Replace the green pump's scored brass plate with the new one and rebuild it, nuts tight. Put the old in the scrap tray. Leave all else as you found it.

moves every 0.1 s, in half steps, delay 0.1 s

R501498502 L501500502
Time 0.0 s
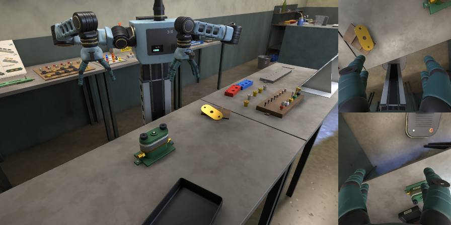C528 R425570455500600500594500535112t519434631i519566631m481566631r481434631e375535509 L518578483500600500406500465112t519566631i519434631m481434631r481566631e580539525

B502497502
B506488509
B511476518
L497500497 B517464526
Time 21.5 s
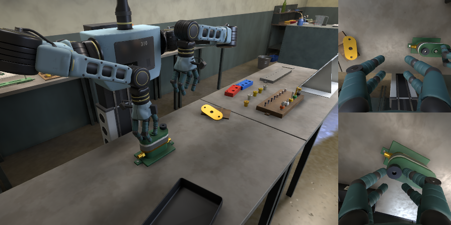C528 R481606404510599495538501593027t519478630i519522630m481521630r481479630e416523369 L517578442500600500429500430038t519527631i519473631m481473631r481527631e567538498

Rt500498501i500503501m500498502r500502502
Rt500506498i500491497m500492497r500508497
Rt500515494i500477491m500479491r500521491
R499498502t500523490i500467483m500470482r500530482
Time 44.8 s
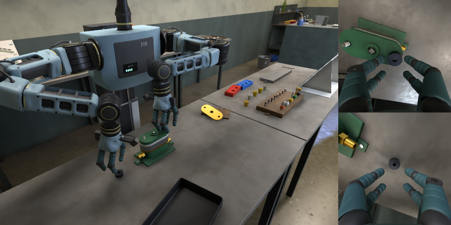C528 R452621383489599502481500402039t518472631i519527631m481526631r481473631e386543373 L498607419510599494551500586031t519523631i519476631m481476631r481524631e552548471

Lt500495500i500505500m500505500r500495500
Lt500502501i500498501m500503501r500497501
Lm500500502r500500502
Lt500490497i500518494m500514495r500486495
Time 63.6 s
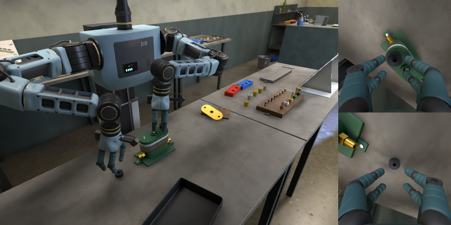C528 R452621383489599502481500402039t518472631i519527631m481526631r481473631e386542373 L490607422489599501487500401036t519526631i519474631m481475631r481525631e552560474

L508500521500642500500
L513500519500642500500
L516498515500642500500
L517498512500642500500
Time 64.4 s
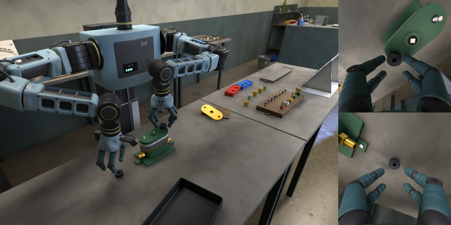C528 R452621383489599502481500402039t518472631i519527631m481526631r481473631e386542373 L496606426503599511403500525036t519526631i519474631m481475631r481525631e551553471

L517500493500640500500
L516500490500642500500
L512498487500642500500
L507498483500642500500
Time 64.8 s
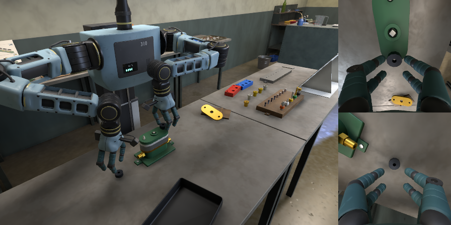C528 R452621383489599502481500402039t518472631i519527631m481526631r481473631e386542373 L498607424510599505455500589036t519526631i519474631m481475631r481525631e551550471

L503498482500642500500
L499500483500642500500
L498498485498620499500t500489500i500511500m500506500r500490500
L496498493498580499500
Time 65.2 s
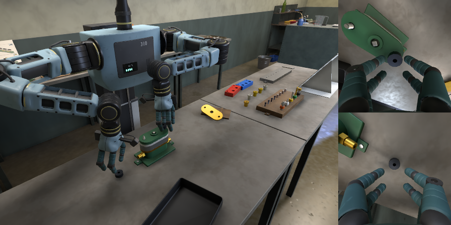C528 R452621383489599502481500402039t518472631i519527631m481526631r481473631e386542373 L499607420510599497526500596035t519526631i519474631m481475631r481525631e552548471

L497498497500540500500t500494500i500506501m500506500r500495500
Lt500500499i500499500m500506500r500495500
L499500502500504500500t500496499i500503499m500502500r500498500
Lt500487496i500517494m500514495r500485495
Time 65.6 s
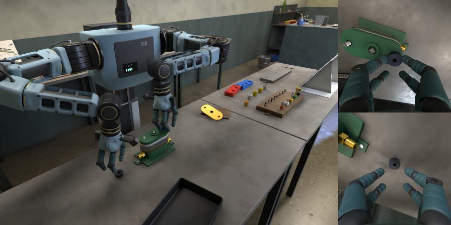C528 R452621383489599502481500402039t518472631i519527631m481526631r481473631e386542373 L498606419509599494551500586026t519521632i519479632m481482631r481516631e552547471

Lt500478491i500529487m500525488r500475487
Lt500473487i500536480m500531482r500469481
L501500504500474500500t500475488m500522486r500478486
L503498511500430500500t500475488i500536480m500520488e495514496
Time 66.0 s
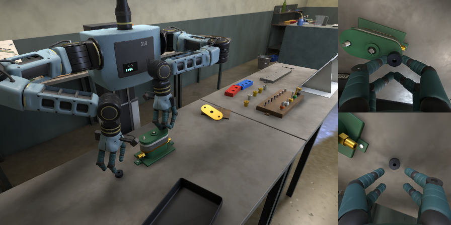C528 R452621383489599502481500402039t518472631i519527631m481526631r481473631e386542373 L499607420510599494548500588021t519518631i519481631m481494627r481504626e552547471

L503498518500388500500
L502498521500364500500
L497498522500356500500
L494498521500356500500
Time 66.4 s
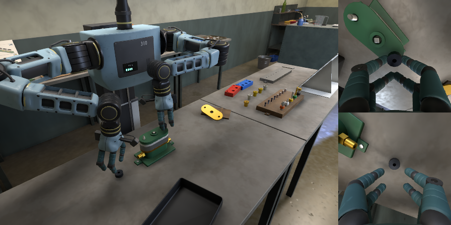C528 R452621383489599502481500402039t518472631i519527631m481526631r481473631e386542373 L499607423511599502478500598021t519518631i519481631m481494627r481504626e551550471

L490498520500356500500
L487498517500356500500
L483498514500356500500
L482498511500356500500
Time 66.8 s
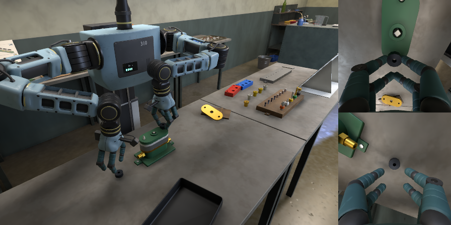C528 R452621383489599502481500402039t518472631i519527631m481526631r481473631e386542373 L497607425506599509418500557021t519518631i519481631m481494627r481504626e551552471

L479498506500358500500
L480500502498358501500
L480500498498358501500
L481498494498356501500e501526509
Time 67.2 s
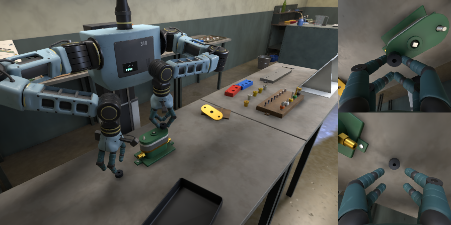C528 R452621383489599502481500402039t518472631i519527631m481526631r481473631e386542373 L493607426497599510406500466021t519518631i519481631m481494627r481504626e551556472

L484498491499356502500
L487498488499356502500
L490498484500356500500
L493498483500356500500
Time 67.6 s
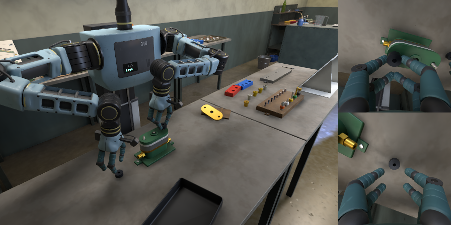C528 R452621383489599502481500402039t518472631i519527631m481526631r481473631e386542373 L491606423490599504455500411021t519518631i519481631m481494627r481504626e551559473

L499498483499356502500
L503498484499358502500
L507498485499358502500
L508498486500358500500
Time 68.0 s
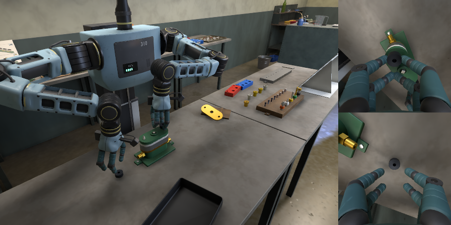C528 R452621383489599502481500402039t518472631i519527631m481526631r481473631e386542373 L491606419490599495547500412021t519518631i519481631m481494627r481504626e552562474

L514498490498356499500e491522501
L515498492498356499500
L518498495498356499500
L519498499500356500500
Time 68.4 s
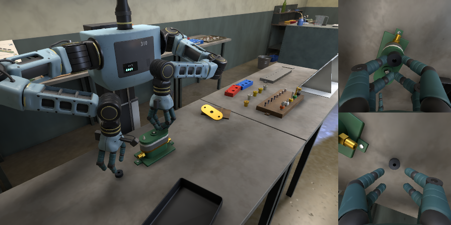C528 R452621383489599502481500402039t518472631i519527631m481526631r481473631e386542373 L494606417498599489598500478021t519518631i519481631m481494627r481504626e550566474

L516498503500378500500t500487495i500520492m500511494r500490494
L510498503500416500500t500499500i500499500m500501500r500501500
Lt500502500i500498500m500498500r500502500
L499500502500492500500t500504500i500496500m500496500r500504500
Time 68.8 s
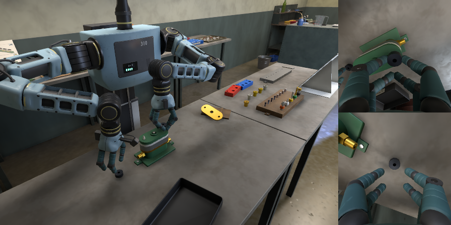C528 R452621383489599502481500402039t518472631i519527631m481526631r481473631e386542373 L496606417504599489595500532024t519520631i519480631m481493627r481506627e549568474

L495500503500534500500t500507500i500492500m500489502r500512502
L489500503500580500500t500507499i500494500m500487503r500515503
L484498504500616500500t500504500i500497500m500487503r500514504
R501498504 L482498505500634500500t500500499m500490502r500510503
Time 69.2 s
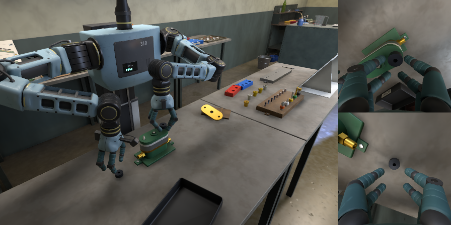C528 R452621383489599502481500402039t518472631i519527631m481526631r481473631e386542373 L494606417500599489600500498038t519527631i519473631m481481630r481519629e550566474

L481500509500640500500t500498500
L484500512500642500500m500496501r500504501
L485500516500642500500
L488498519498642499500
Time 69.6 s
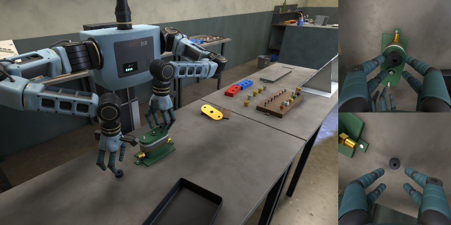C528 R452621383489599502481500402039t518472631i519527631m481526631r481473631e386542373 L491607418493599492573500432036t519526631i519474631m481475631r481524631e551564474

L491498522500642500500
L497498524500642500500
L501498523500642500500
L506498523500642500500
